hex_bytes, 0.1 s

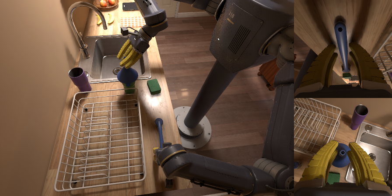R -117 460 520, -66 71 -25, -35 0 94, 29. L 80 675 151, -3 95 32, -100 0 -9, 37. Camera 1596, 1 83 56, 100 -1 0

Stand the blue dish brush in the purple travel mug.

800800800800800800EE9800800800800800800DF8
